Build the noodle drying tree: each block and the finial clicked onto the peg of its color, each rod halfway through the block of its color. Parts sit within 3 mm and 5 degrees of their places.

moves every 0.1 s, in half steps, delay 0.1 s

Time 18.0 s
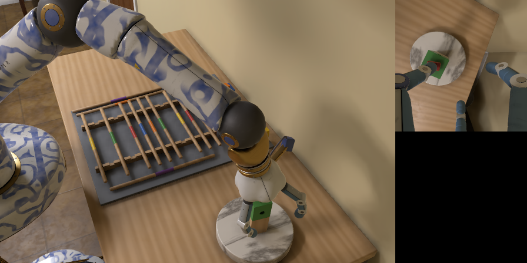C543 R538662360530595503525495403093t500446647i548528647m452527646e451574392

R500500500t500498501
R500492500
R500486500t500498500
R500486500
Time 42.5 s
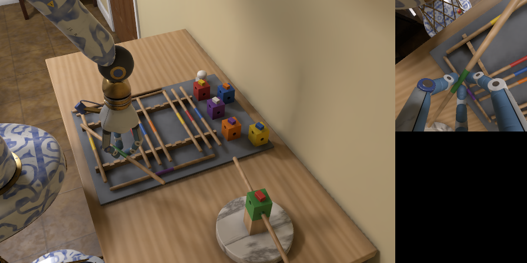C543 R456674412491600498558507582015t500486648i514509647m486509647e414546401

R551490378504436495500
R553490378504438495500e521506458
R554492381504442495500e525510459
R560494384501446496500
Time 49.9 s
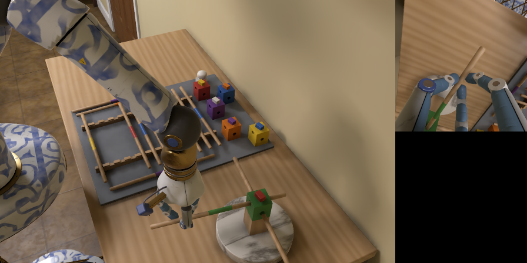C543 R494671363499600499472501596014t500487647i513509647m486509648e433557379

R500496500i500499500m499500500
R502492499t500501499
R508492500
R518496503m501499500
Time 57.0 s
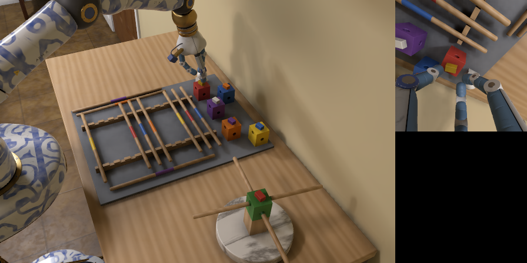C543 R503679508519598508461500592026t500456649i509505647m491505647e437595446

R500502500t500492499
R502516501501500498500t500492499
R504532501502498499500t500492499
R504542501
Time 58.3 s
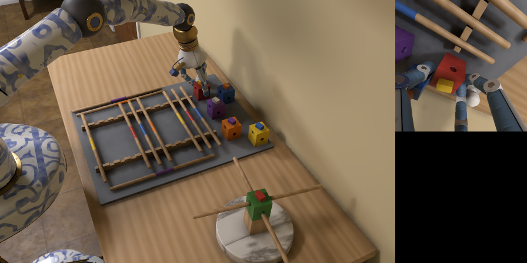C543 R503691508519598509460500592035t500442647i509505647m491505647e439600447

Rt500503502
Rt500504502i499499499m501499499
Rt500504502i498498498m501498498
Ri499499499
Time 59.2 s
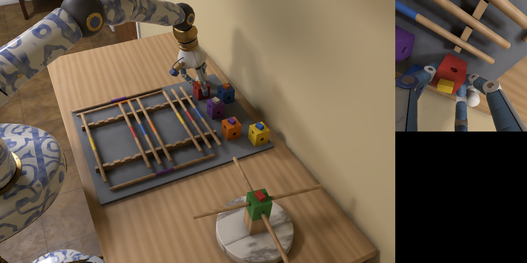C543 R503691508519598509460500592029t500450651i507504647m493504646e438600447

R500482500
R501464498
R503448489
R506440475
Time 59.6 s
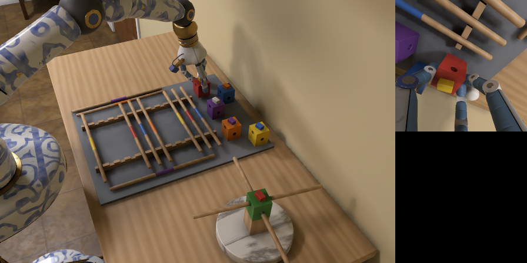C543 R503686508519598509460500592029t500450651i507504647m493504646e438598447

R512436445
R519436416498498499500
R525438395
R526444385499496502500
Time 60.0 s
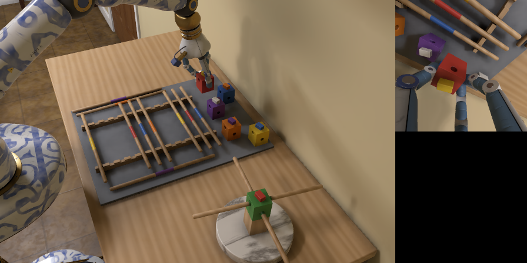C543 R506673495520598509459500591029t500450651i507504647m493504646e438585439

R528450379499496502500
R529456375498496501500e497444432
R529460375
R529462375498496501500
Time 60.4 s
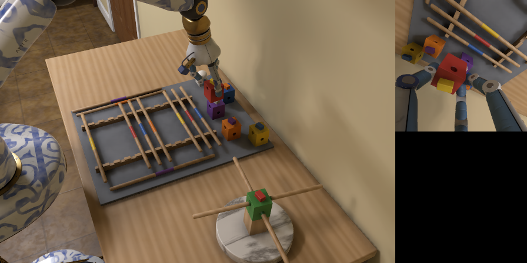C543 R511664473519598509457500590029t500450651i507504647m493504646e438570424

R529464375
R529466375500496500500
R530468373500496500500
R530472373498496499500
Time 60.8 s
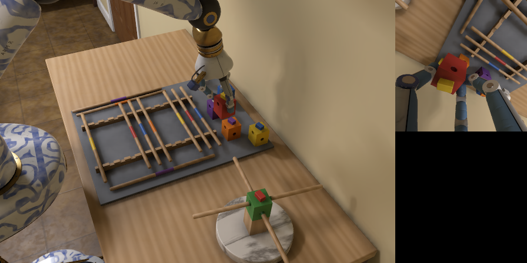C543 R518656443519598510454500589029t500450651i507504647m493504646e437563409

R530474373498496501500
R530474373
R530478371500498500500
R530482371500496500500
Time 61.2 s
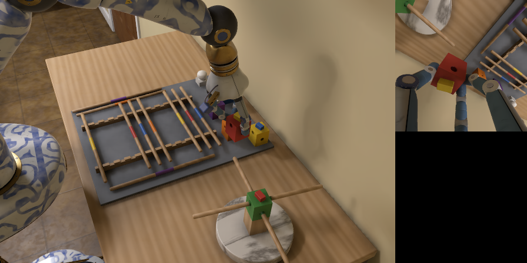C543 R524650416518598510452500588029t500450651i507504647m493504646e438560396

R530486371498496499500
R531492374498498499500
R528506385498498499500
R523518402
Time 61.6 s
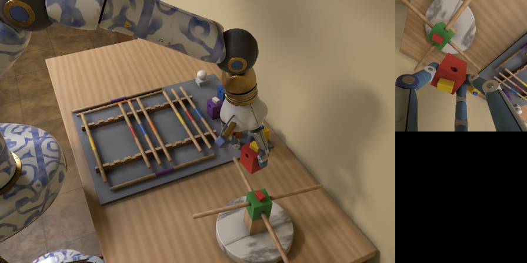C543 R530648390518598510450501587029t500450651i507504647m493504646e440562384

R514528439e516520480
R506530473e512514495
R502520494
R500508500500500500500
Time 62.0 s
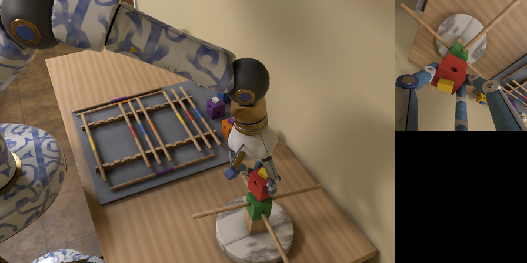C543 R533654378518598509449501586029t500450651i507504647m493504646e444566379

hold
hold
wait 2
R498506499496502499500
R498512499494502498500
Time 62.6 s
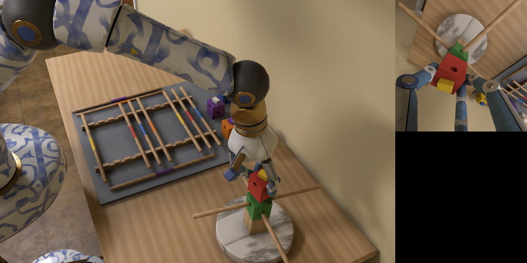C543 R533654379518598510449501586029t500450651i507504647m493504646e444567379

R500514500
R502512501498500499500
R502514501
R500514500
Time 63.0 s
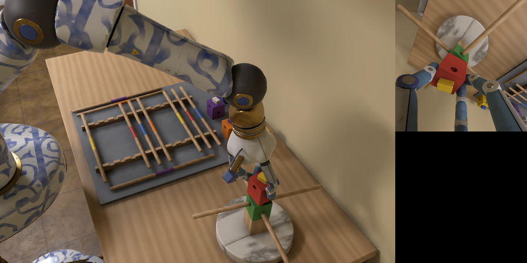C543 R533657378518598507450503586028t500450651i507504647m493504646e445567380

R498510499
hold
hold
hold
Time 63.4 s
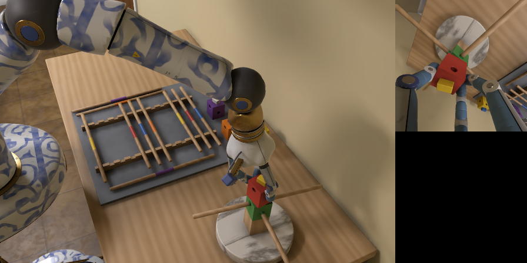C543 R532659378519598507450504586028t500450651i507504647m493504646e445567380

Rt500488499i503502500m497502500
hold
Rt500487499
Rt500491498i503502500m497502500
Rt500497498i503502500m497502500
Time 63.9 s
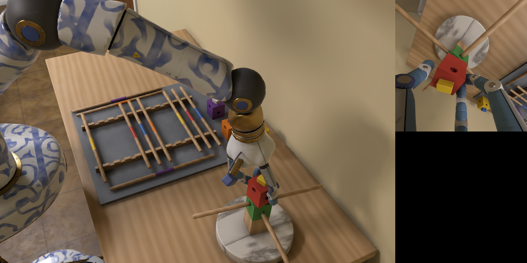C543 R532659378519598507450504586039t500438650i509506647m490506646e445567380

Rt500499498i503502500m497502500
Rt500502499i503502500m497502500
Rt500504500i503501500m497502500
Rt500505500i503501500m496502500
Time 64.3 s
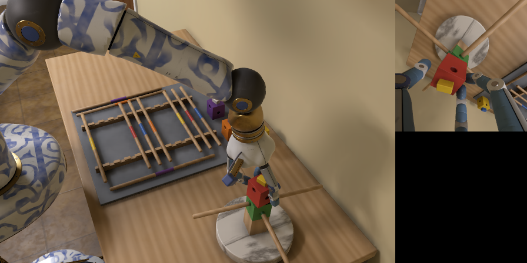C543 R532659378519598507450504586046t500435648i512508647m487508646e445567380

Rt500504499i503501499m496502500
Rt500503499i503502500m496502501
Rt500504499i504502500m495503501
R500498500t500518499i519511501m481511501
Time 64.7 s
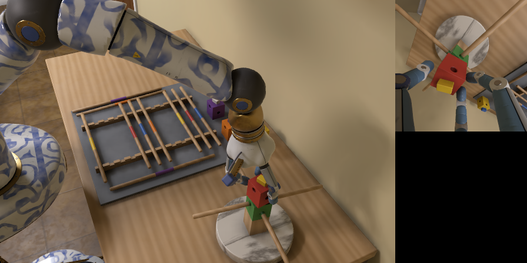C543 R532659378519598507450504586048t500440648i515509646m484510646e445567380

R500484500t500512499i524514500m477513500
R500466500t500502499i526515500m476514499
R499452502t500491499i519511499m482510499
R498448506501500502500t500491500
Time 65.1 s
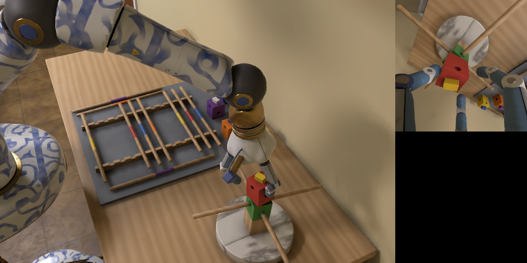C543 R532656378519598507450504586072t500453647i537521647m463522647e444566380

R495458517507506504500t500496500
R489474530512512508500
R488486532514512508500
R490494526513508506500
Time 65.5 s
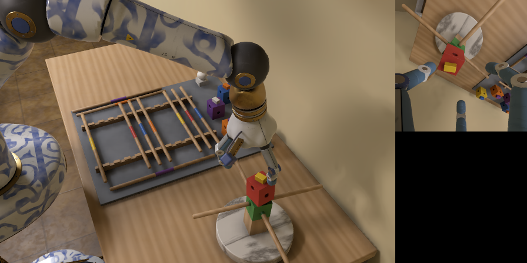C543 R531647382516598510454498589094t500444646i547527646m453527646e442564381

R494498513
hold
hold
hold
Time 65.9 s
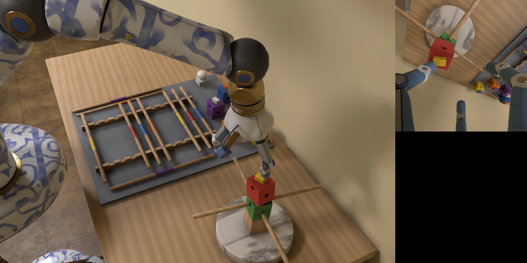C543 R530646386514598515457492590094t500445646i547527646m452527646e442564380

R493486508497500503500
R485476516494498505500
R474488526489494509500
R465512533486492512500
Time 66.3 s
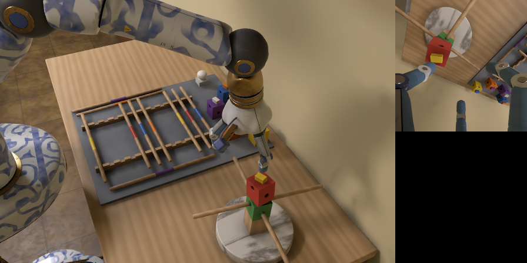C543 R528644388512598513456494590094t500445646i547527646m452527646e441563382

R469542533483492514500
R476558524483492514500
R487554515486494512500
R494538507491496508500
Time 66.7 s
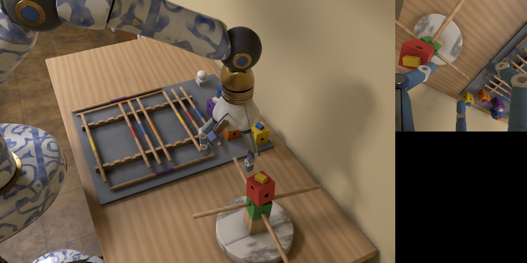C543 R522652393502600502451499587094t500445646i547527646m452527646e442564388

R498518501
R498506499
hold
hold
R504500495
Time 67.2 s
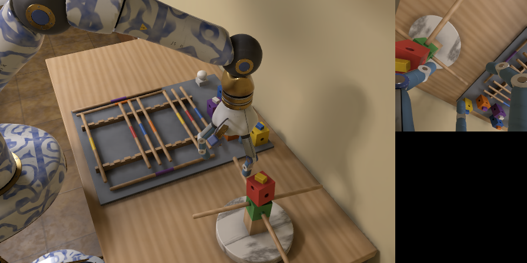C543 R521656394500600499450500587094t500445646i547527646m452527646e445566389

R507500492
R509502490
R509502492
R509502492
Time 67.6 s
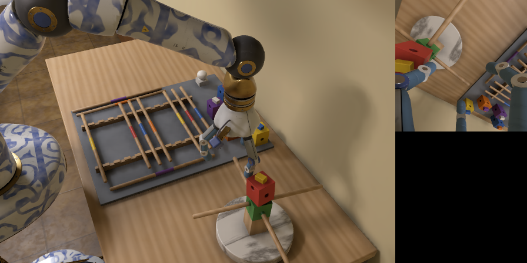C543 R522656392499600499451500587094t500445646i547527646m452527646e446567389

R509502492
hold
hold
hold
